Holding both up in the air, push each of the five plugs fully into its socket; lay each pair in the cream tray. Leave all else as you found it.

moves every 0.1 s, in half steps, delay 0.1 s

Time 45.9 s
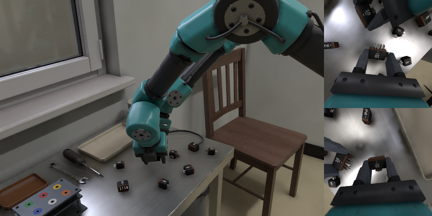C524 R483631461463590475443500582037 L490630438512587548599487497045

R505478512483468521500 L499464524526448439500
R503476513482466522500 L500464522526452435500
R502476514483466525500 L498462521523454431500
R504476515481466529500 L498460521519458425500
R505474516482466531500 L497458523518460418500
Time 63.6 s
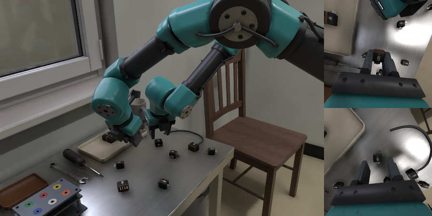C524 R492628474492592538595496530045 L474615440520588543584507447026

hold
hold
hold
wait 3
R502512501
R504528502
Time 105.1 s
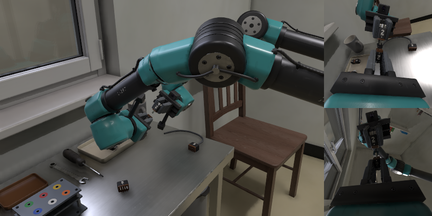C524 R493599468455475414571548449015 L483609462545525586571548449015

R495504497 L505494503
R495506497 L505496503
R496506496 L505496503
L505496503
R496504498 L504496502503502499500
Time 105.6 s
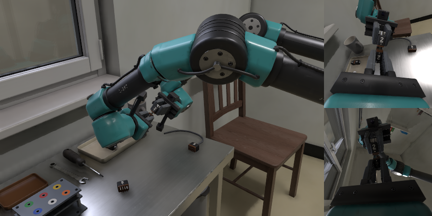C524 R491600467455475414571548449015 L484608462545525586571548449015

hold
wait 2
R496504498
L505496503
R495506497503502499500 L507494504
R493508496 L508492506
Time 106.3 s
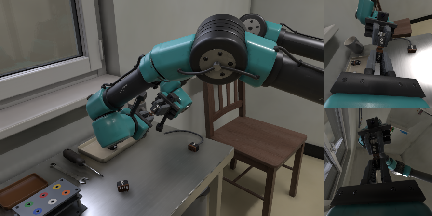C524 R491600467455475414571548449015 L484607462545524586571548449015

L507494504
R495508497502502496500
hold
hold
R495506497
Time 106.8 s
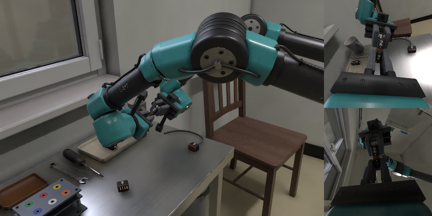C524 R491600467455475414571548449015 L484607463545525586572548449015

R496506498 L506496505
R498504499501502498500 L504496504
R500502500500500500500 L502498501
L502500501500500500500
R500500500 L500500500
hold
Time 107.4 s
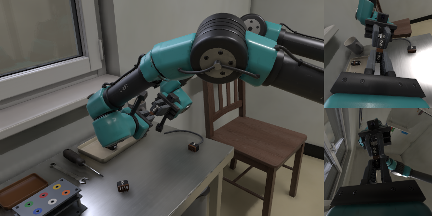C524 R491600467455475414571548449015 L484607463545525586571548449015

hold
hold
R500502500500500500518
hold
hold
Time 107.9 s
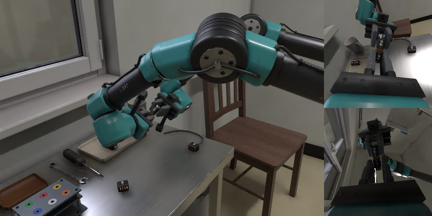C524 R491600467455475414571548449025 L484607463545525586571548449015

hold
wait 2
R506498505 L498502499
R513496515 L498504499
R523498525506498501500 L489508499492496498500
R533504528516496504500 L476514499481488493500
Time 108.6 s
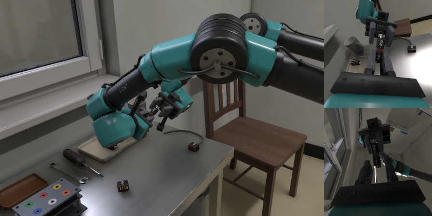C524 R492600468455475414571548449033 L484607463545525586571548449015

R537510520530492506500 L461518503466478488500
R535520506547486510500 L447524503451466482500
R529528495556482517517 L438526503444456479500
R527532491559480520500 L435528501444448479500
R529532492562476524500 L435526501447444481500
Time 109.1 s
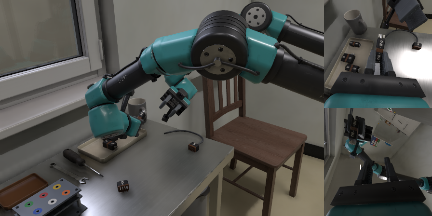C524 R501604472464502407570567475034 L473613463529549582588519457015

R531532491564472529500 L435524501451440482500
R529532495560468532500 L437524500453438486500
R527530495557466535500 L442522500461438489500
R527528495554464536500 L443520498465438494500
R527528495551462536500 L445518498470440497500
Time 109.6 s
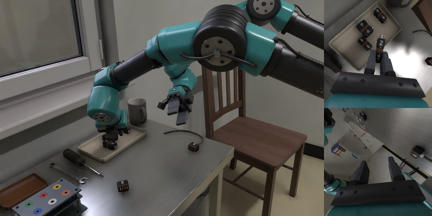C524 R509613470481546413546582534050 L456620463500579561600494508015

R526528497548460537500 L451516500476444499500
R527530495551452541500 L460514500479452501500
R531532495557444548500 L469510500486464502500
R531532495557436553500 L480506499492478503500
R530530497552434553500 L491502500
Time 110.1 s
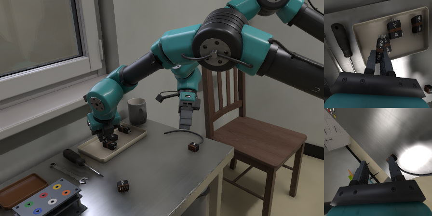C524 R517621469488578438491561579050 L444624462479590538585498552015

R527528495545434549500
R527528495541434547500
R521522497533446541500
R515514496522464527500
R508508497513480513500
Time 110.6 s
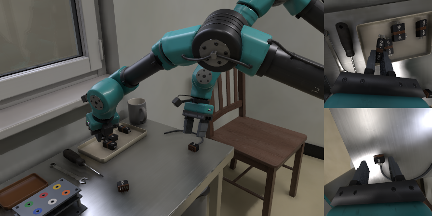C524 R523628469477591465427509568050 L442624462476590536583500555015

hold
hold
hold
hold
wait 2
R500514500 L494510504
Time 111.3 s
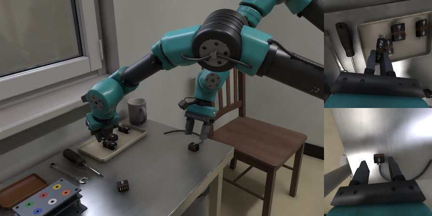C524 R524629468475591468421500562050 L442624462476590536583500555015

R497528501500502500500 L488524507
R497540501500504500500 L479540510
R497544501499504502500 L477546511
R500536500 L485546508
R500520500500502500460 L491538505
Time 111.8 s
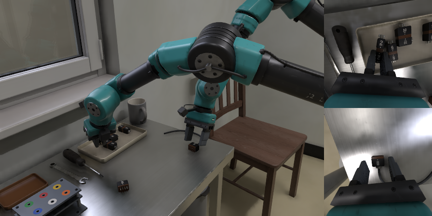C524 R524636468474591468423500563050 L439632464477590536583500555015

R500508500500502500460 L497524501
R500506500500500500460 L500516500500498500510
R500502500500500500463 L500508500500500500506
L500506500
hold
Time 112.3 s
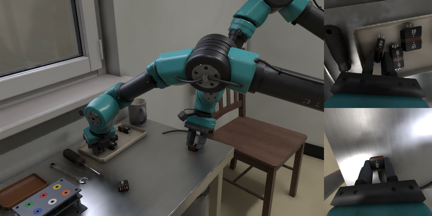C524 R524639468473591468423500564031 L437638465476590536583500556021

hold
hold
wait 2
R500490500 L501486498498498499500
R500478500 L502472496499494497500
R500458500 L506462487498480490500
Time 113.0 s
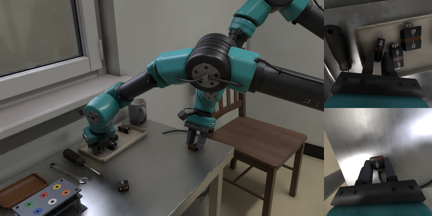C524 R524638468473591468423500564031 L438636464476591535583500556021

R497444501 L512464475498462481529
R490444502502498501500 L520476465497442474500
R482450505 L524492456495428471500
R469458509503496499500 L527500455492422471500
R451464514504494500500 L526500452491418473500
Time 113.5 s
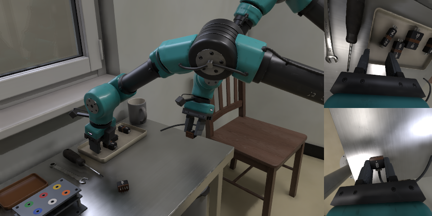C524 R521625469474591469423499563031 L442630456482596522545488588046

R438472516506492501500 L527502451489416477500
R436474517508492502500 L528500449487414480500
R433474518508492502500 L529498450487412482500
R435474519506492501500 L529500450484412488500
R440476517505492503500 L527500451482412491500
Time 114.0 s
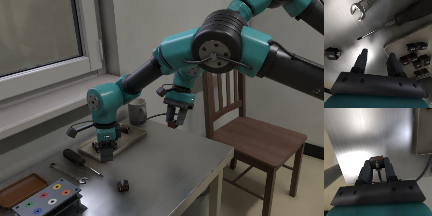C524 R505617474476593473418495557031 L450630442492600501466497594050

R452482512504494502500 L528498449479408494500
R469488509504496502500 L528498447477410497500
R484494505502498501500 L530498448476408504500
L530498448474410507500
L530498448470410512500
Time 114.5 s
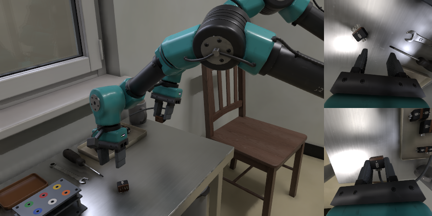C524 R495613476476594474416493553031 L458630428503597478407511534050

L527498451469416514500
L524498461475430514500
L516498472483454512500
L507500486490478506500
hold
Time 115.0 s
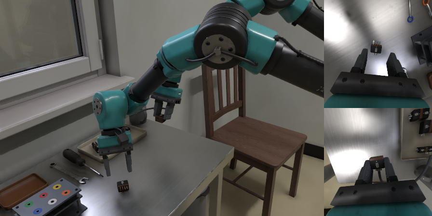C524 R495613476476594474416493553031 L464629417511592462404500472050

L500500500
hold
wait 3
L504512500500498500500
L506526501
L507540499
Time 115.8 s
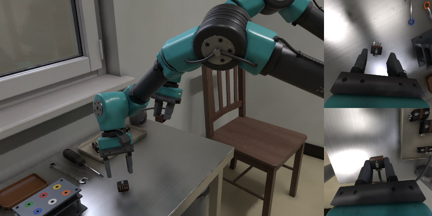C524 R495613476476594474416493553031 L465631417512591461404500471050

L507544499500498500500
L504534500
L502520501500500500460
L500510500500500500460
L498504499500500500460
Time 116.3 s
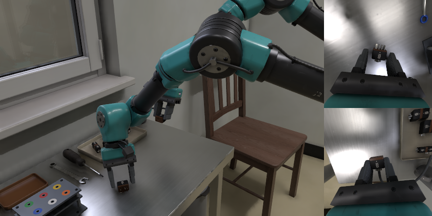C524 R495613476476594474416493553031 L466640417512591461405500470043

L498500499500500500461
L500500500
hold
hold
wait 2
R496500498 L500486500
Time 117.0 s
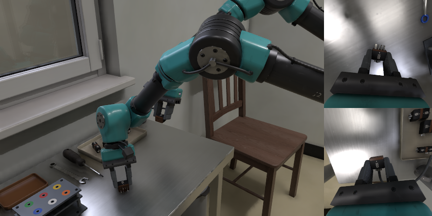C524 R495613476476594474416493553031 L466640417512591461405500470031

R494500495 L501472503501504498500
R495500491 L503460508507520490500
R495500491 L506460514515538483500
R495500493 L508468520523558476500
R496502494 L512478526528576471500
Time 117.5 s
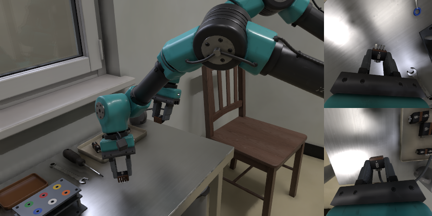C524 R494613475476594474416493553031 L467631419513593466401510490031

R498502495 L513486529530584470500
R497500496 L512488530533584474500
R497500496 L512488530534588477500
R497500496 L514486531534590481500
R497500496 L514486529535588484500
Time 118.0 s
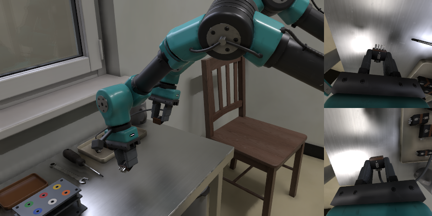C524 R493613473476594474416493553031 L470628427515597483431523569031

R497500496 L513486529534588486500
R497500496 L513488529534590490500
R497500496 L512486530536590495500
L512486530537590498500
R498498499 L513486529536588500500
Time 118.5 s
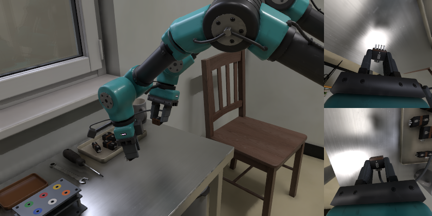C524 R493613472476594474416493553031 L473624436517598501508497600031

L514486529536590504500
R500500500 L513486529536586509500
L512486530535584511500
L511486528536584513500
L511486528536584518500
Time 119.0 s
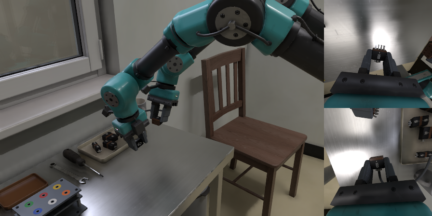C524 R493613472476594474416493553031 L477620444519596519578473556031

L511486528535582520500
L513486529536580522500
L513486529536580527500
L512486526535574528500
L512486526533570528500
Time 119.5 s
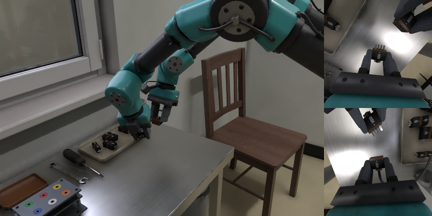C524 R493613472476594474416493553031 L480617452520591536597488477031

L511488523525552521500
L512492521513530513500
L510496516505512507500
L506500510
L502500505
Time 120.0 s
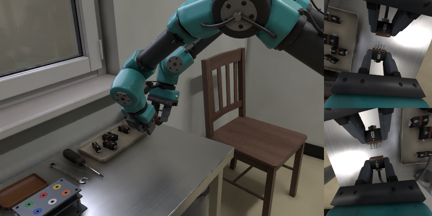C524 R493613472476594474416493553031 L483614457520588543584507447031

L501500503
hold
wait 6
R499500497 L502500501
R497498496 L504502504
R494498495 L506502505
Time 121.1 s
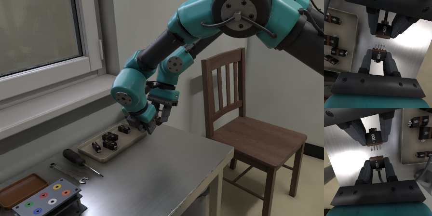C524 R492613472476594474416493553031 L483614458520588543585507447031

R494498495 L506502505
R495500493 L505500507
R496500494 L505498507
R495502493 L504500506
R494502490 L505500509503502499500
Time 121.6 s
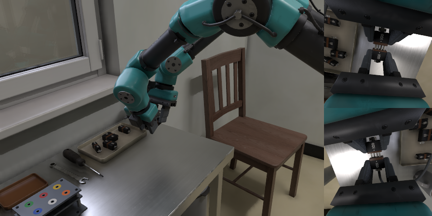C524 R491613471476594474416493553031 L485615459519588543585507447031

R495502488 L508500511
R493502488 L510498512
R493502488
hold
R493504488496500503500
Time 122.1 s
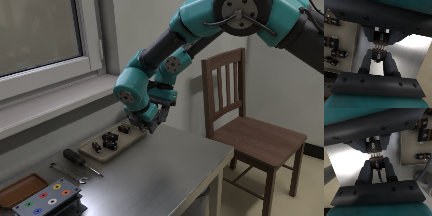C524 R491613471477594475416493553031 L484614459519588543585508447031

hold
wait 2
R495504488 L508500511
R497504492 L507502508
R500504496 L504502504
R500502500500498500500 L502500501501500498500
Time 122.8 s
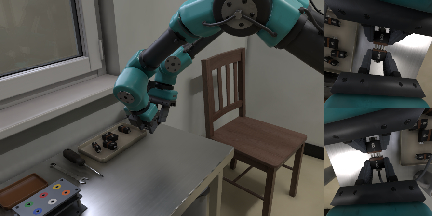C524 R491613471476594474416493554031 L484615459519588543584507447031

R502500501 L498500499
R502502501500500500500 L498500499
R500500500 L500500500
R497500496 L503498504
R496500494 L504498506
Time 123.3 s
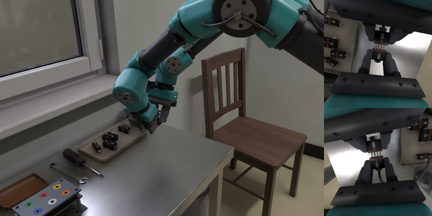C524 R491613471476594474416493553031 L484615459520588543584507447031

R495500493 L505500507
R495502491499500502500 L505500507
R495502491 L507500508
L507500508504502497500
hold
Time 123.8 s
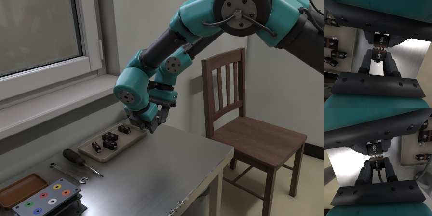C524 R491613470476594474416493553031 L485614460519588543585507447031

R495502493
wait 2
R495502491 L507500508
R494502490 L508500511
R491502487 L509500513
R491504482496500503500 L512500517504500497500
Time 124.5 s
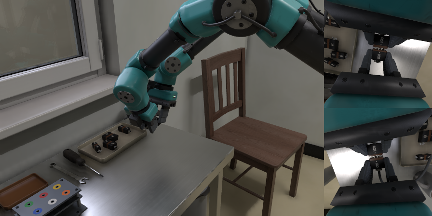C524 R491613470476594474416493553031 L485614460520588543584507447031

R489504481 L513500518
R491504482 L513500518
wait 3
R494504486 L512502512
R496504489 L509502509
R497502492499500502500 L506500505501502498500
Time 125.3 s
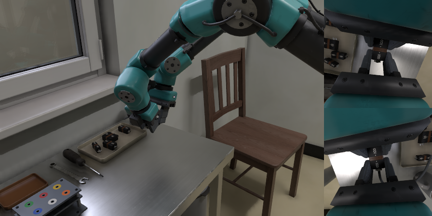C524 R490613470476594474416493554031 L485614460520588544585507447031

R499502497 L503500504
R500500500500498500500 L500500500
hold
R502500501 L499500497500500500500
hold
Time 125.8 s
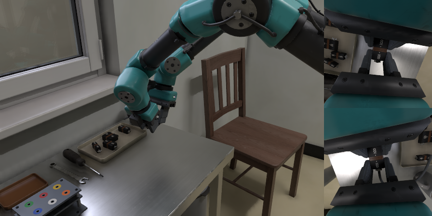C524 R490613470476594474416493554031 L485614460520588544585507447031

L499500497500502500500
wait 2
R502500501500500500518
hold
R499500502
hold
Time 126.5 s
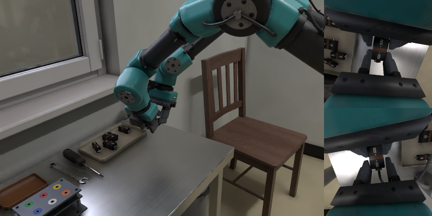C524 R491613470476594474416493554041 L485614460520588543584507446031

hold
hold
R502498501
R506488505 L498500499
R513476515 L496502498500496500500
R531466533502506496500 L491504505496484500500
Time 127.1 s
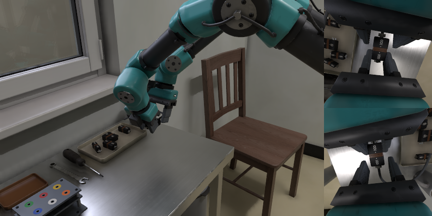C524 R492611471476594474416493553049 L485615460520588543584507447031

R551462550504514491500 L485504513490470497500
R569474563507524486500 L479506525488452496500
R583488570510532480500 L473508536486436497500
R585498567512534479500 L474508543486432497500
R579500561513532482500 L475508541489434499500
